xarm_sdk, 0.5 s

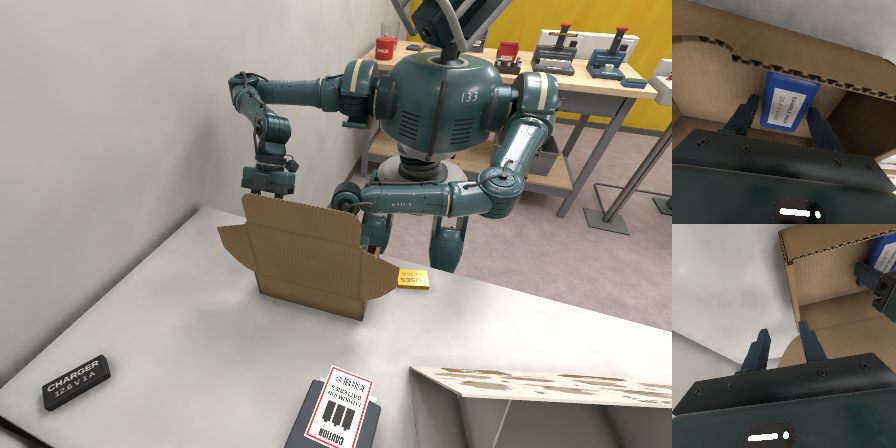R 430 -350 136, 51 -1 -86, 4 100 1, 40. L 463 -162 22, 25 -2 -97, 4 100 -1, 68. Base. Camera 934 -41 628, -72 -20 -66, -26 97 0
right.set_servo_cartesian([430.5, -350.1, 135.7, 179.4, 30.4, 177.5])
right.set_gripper_position(311)
left.set_servo_cartesian([463.0, -162.4, 21.8, -179.6, 14.7, 177.8])
left.set_gripper_position(522)
base.move(0.0, 0.0, 0.0)

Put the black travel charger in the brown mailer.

right.set_servo_cartesian([454.4, -400.3, 162.9, 179.4, 30.4, 169.9])
right.set_gripper_position(573)
left.set_servo_cartesian([455.7, -159.0, 92.1, -179.5, 14.7, 177.8])
base.move(0.1, 0.0, 0.0)
